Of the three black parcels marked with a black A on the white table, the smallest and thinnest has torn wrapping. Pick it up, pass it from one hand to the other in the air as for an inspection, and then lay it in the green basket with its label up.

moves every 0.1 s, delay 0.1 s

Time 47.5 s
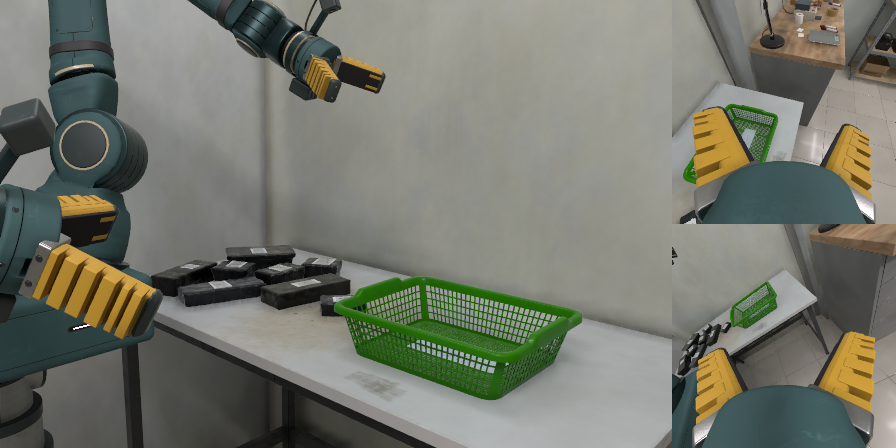C511 R461529369575534556547531418087e375453376 L509496490577546455445510417087e398433522

hold
L500506509501499501500
L500516522501497503500
L500524532501495505500
L500527537502494506500
L500530541503493506500
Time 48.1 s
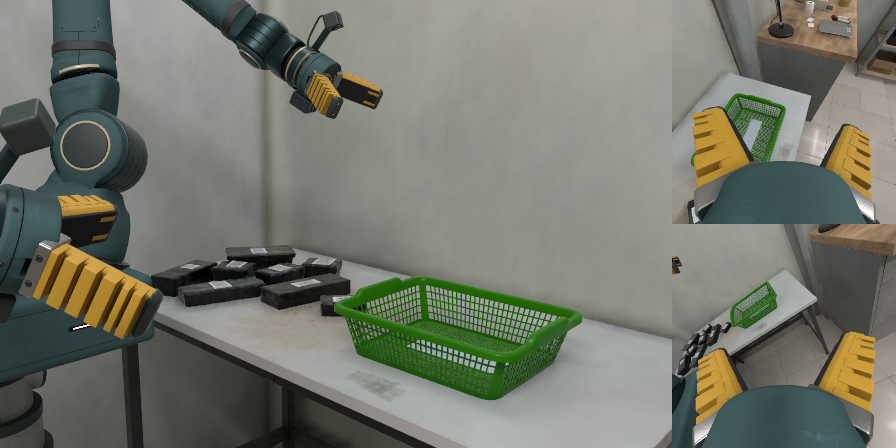C511 R461529369575534556547531418087e375453376 L509503501576551460449509414087e400433521

L500529540502493506500
L499530541502493507500
L498531540502493507500
L496531540501493506500
L495531540501494506500
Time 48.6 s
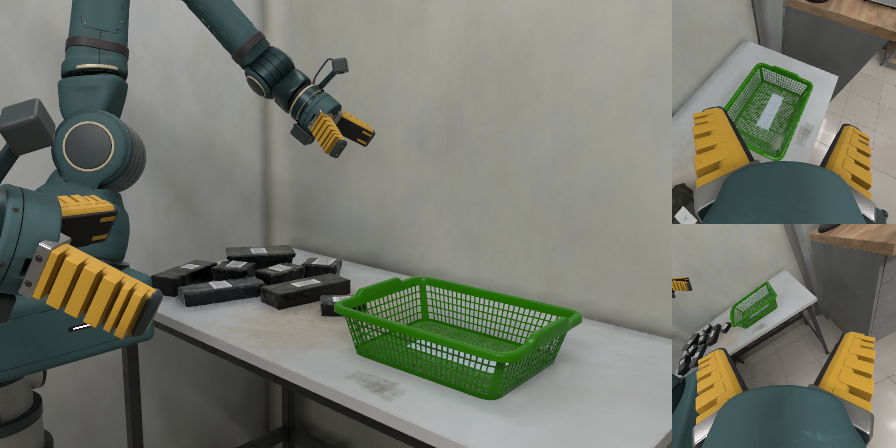C511 R461529369575534556547531418087e375453376 L509520523574561472460507409087e412432521

L494530539502494507500
L493530538502493507500
L491531538501493507500
L489531538501494506500
L487531537501494506500
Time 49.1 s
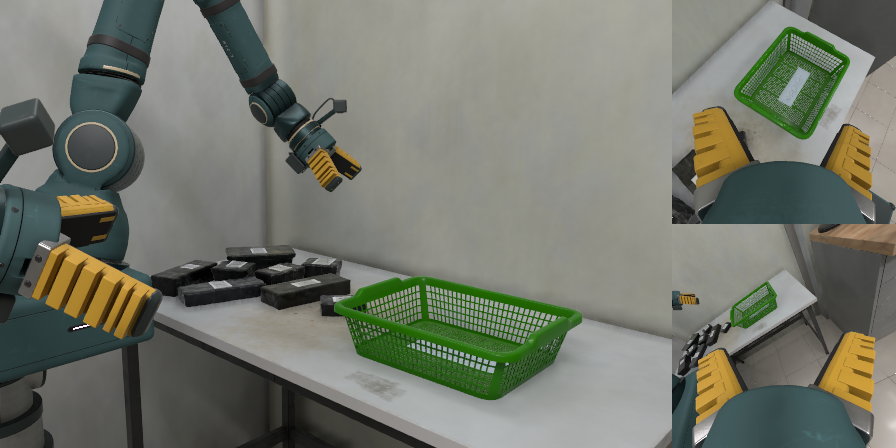C511 R461529369575534556547531418087e375453376 L506535543569570481469505405087e430434523

L485531535500493507500
L483533535500493507500
L483532534501494506500
L483533532501494506500
L484536532500494507500
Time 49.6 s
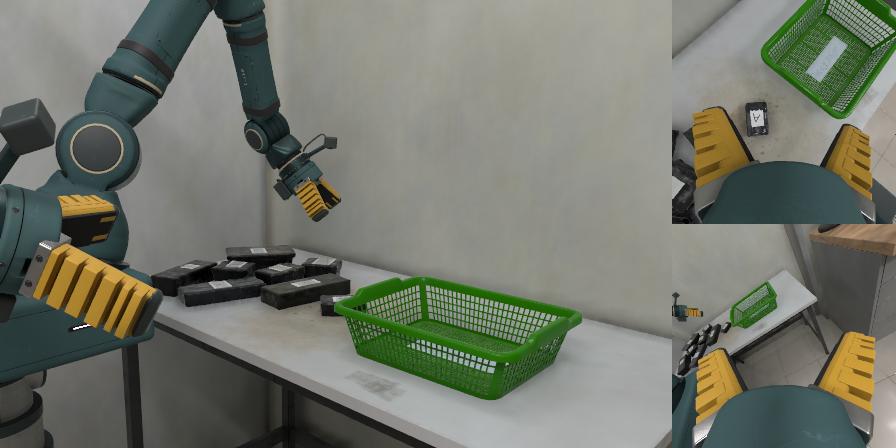C511 R461529369575534556547531418087e375453376 L497555565561578490481503402087e451443527

L489538528500494507500
L493542525500493507500
L499540518500494506500
L505537510500495505500
L509530504500496504500
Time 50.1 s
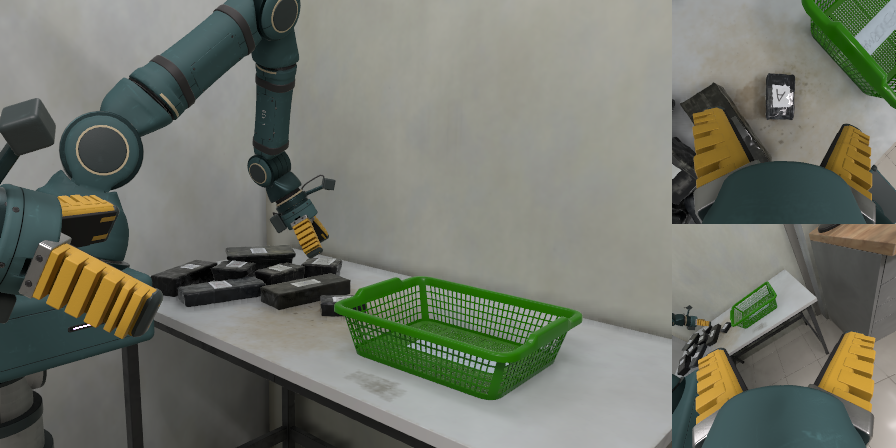C511 R461529369575534556547531418087e375453376 L493577578552585496492500400087e471461535

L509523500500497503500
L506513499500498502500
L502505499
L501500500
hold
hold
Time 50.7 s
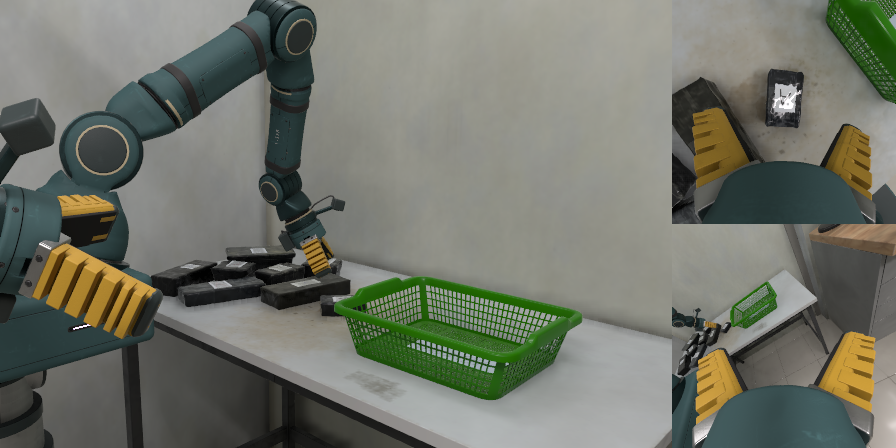C511 R461529369575534556547531418087e375453376 L497585578548588498495500400087e477470536

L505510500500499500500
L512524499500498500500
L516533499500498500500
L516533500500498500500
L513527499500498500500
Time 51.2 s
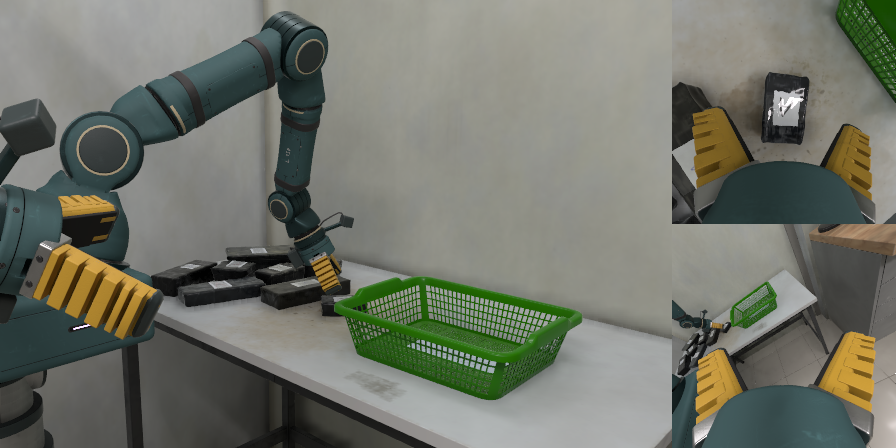C511 R461530369575534556547531418087e375453376 L502596578548588499498500400087e482478537

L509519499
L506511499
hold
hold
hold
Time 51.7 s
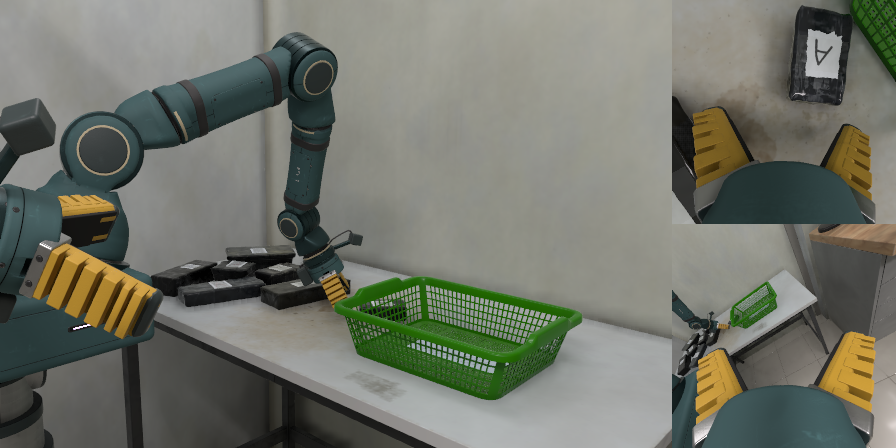C511 R461529369575534556547531418087e375453376 L506603577548588499499500400087e486486538

hold
L495486500500500499500
L491472499500500498500
L497465495500500497500
L509470490500500497500
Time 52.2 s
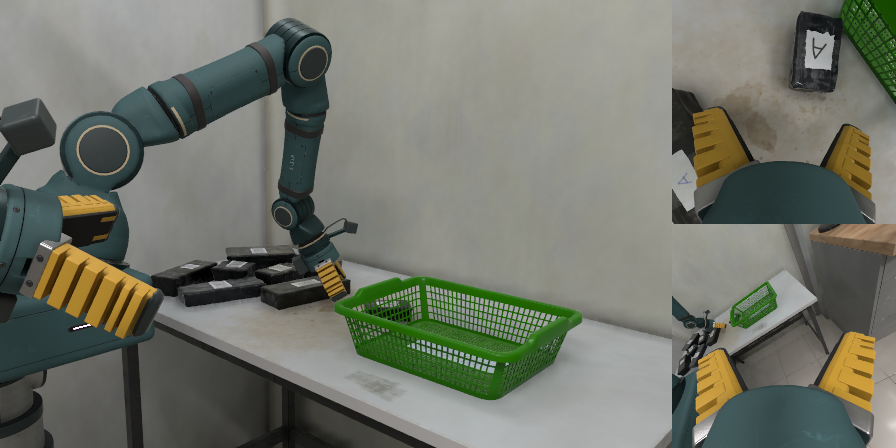C511 R460529369575534556547531418087e375453376 L503595577550587500499500400087e484480537

L526483486500500497500
L537499484500500497500
L538513487500500497500
L530522492500500498500
L521525495500500498500
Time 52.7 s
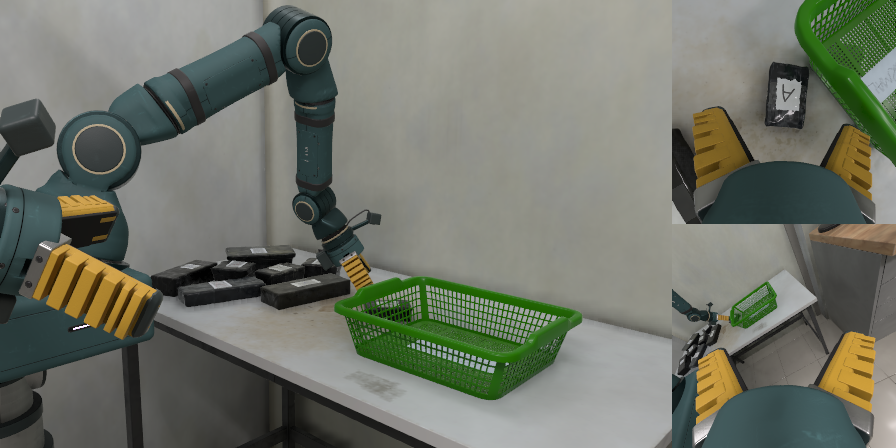C511 R461530369575534556547531418087e375453376 L519593570555584500499500400087e484475532

L514525498500500498500
L508520501
L505514501500500499500
L503507500
hold
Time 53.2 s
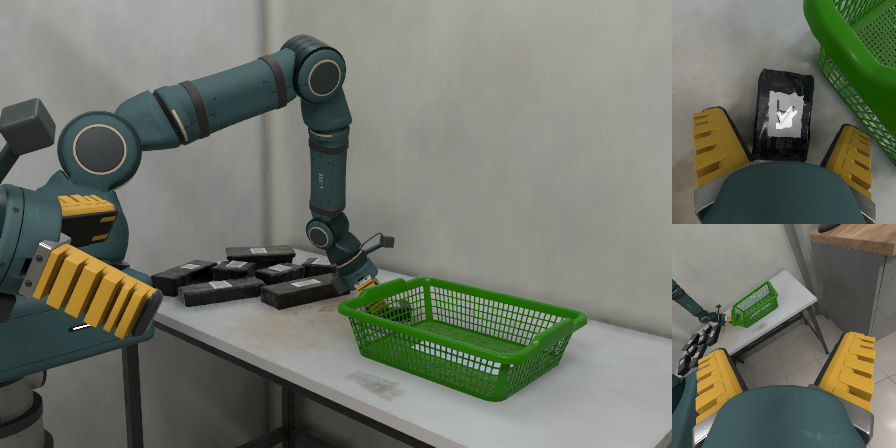C511 R461529369575534556547531418087e375453376 L525603569557582499499499400087e490487532

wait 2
L500500500500500500460
L500500500500500500460
L500500500500500500460
hold
L500500500500500500460
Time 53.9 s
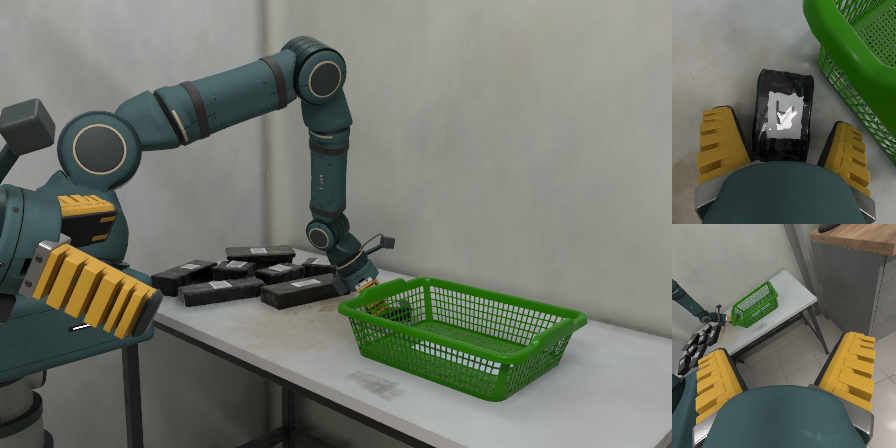C511 R461530369575534556547531418087e375453376 L525604569557582499499500400071e490488532

L500500500500500500490
R501502509499498500500 L496500497500503500490
R502505524498494501500 L488502493500508500490
R503507538497490502500 L482502489500513500500
R504509546495488502500 L478502485499516500500
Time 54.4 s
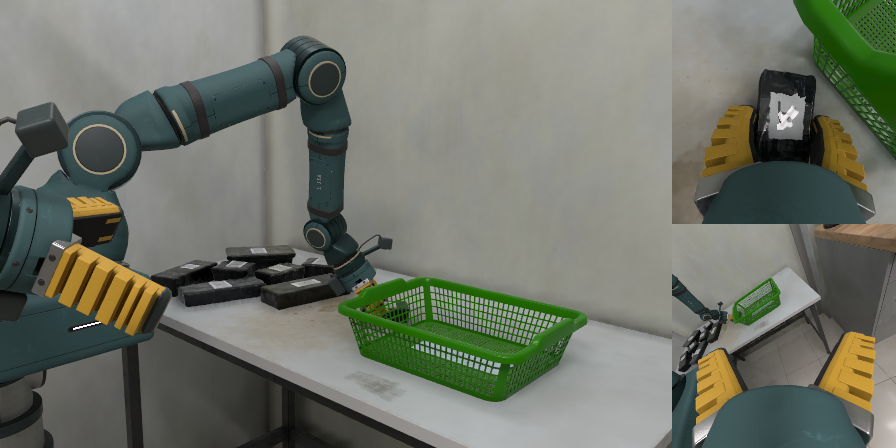C511 R461531374573536559551530419087e376452377 L523604567557582496494500400057e490488533

R505510550495487502500 L475502483499518500500
R504510549495488502500 L474502484500518500500
R504510550495487501500 L474502484500519500500
R504510549495487501500 L475502484499519500500
R504509549495488501500 L476502483500518500500
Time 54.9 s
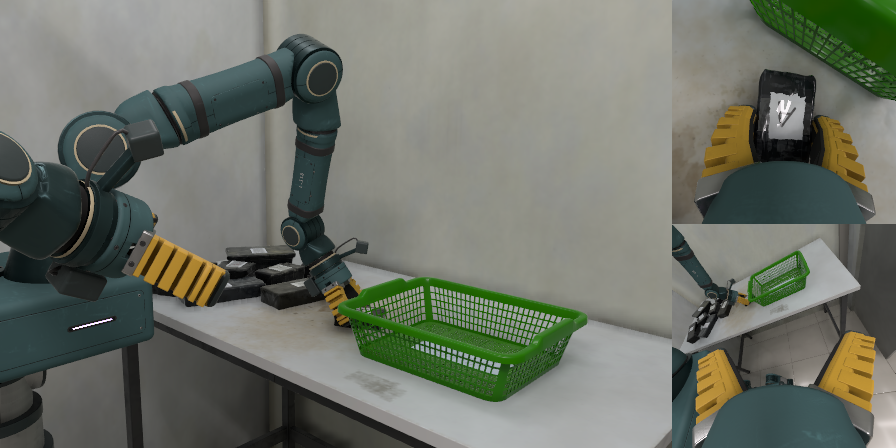C511 R464536401556544571568525431087e384451382 L509604559553582478462500408056e488487535

R504510549495488501500 L475502483500518500500
R504510549495488501500 L474502484500518500500
R504509549495488501500 L475502484500518500500
R504509549495488500500 L475502484500518500500
R504510549494488500500e522502525 L474502483500519500500
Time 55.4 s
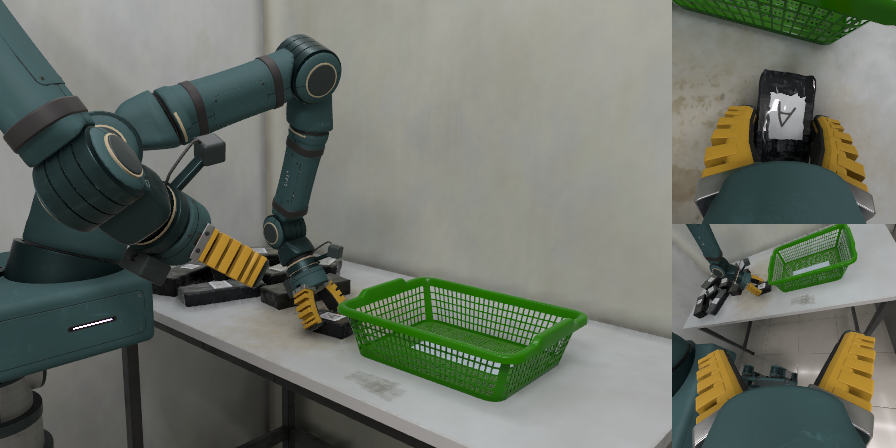C511 R467541425539551577580522444087e394452391 L497604552544582463436500423056e488487536

R504510549494488500500e522503528 L474502483500519501500
R504510549495488499500 L475502483500518501500
R504510549495488499500 L476502484500517500500
R505509549495488499500 L477502485500516500500
R504509550495488499500 L481502488500514500500
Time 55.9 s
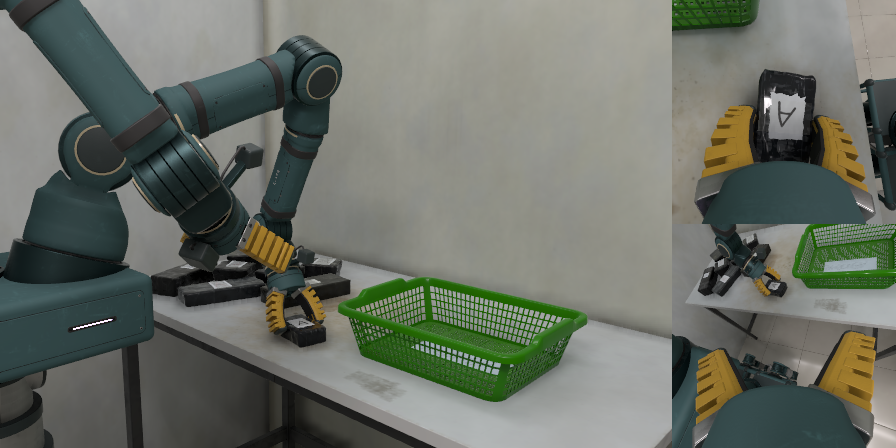C511 R470547455520559578592516465087e406454405 L482604542528582450412500452056e488488535

R504510550495488499500 L485502491500511500500
R504510545495489498500 L491502494500507500500
R504509541496490498500
R503507536497492498500
R502506529497494499500 L499502499
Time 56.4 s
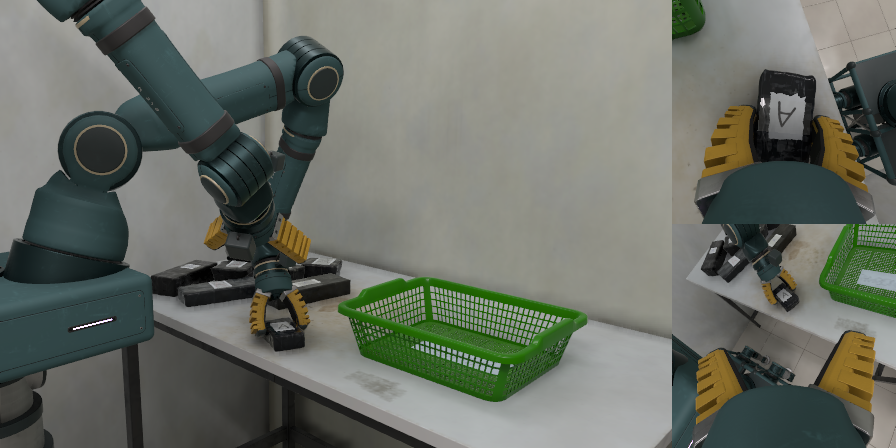C511 R473552481504566575598511485087e417459422 L475604538519582446405500467056e489488535

R501505518498496499500
R501502507
hold
R500499499500500500500
R500500500
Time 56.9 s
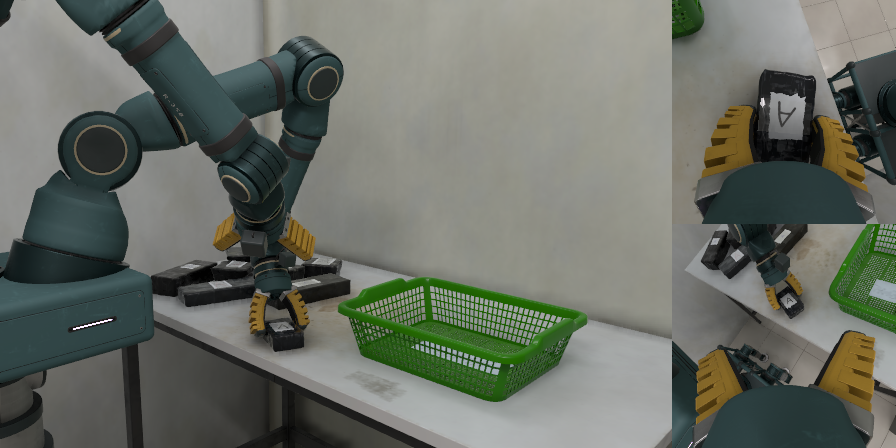C511 R474554489500568573599510491087e419461429 L475604538519582446405500467056e489488535

L500502500500500500528
hold
hold
hold
hold
hold
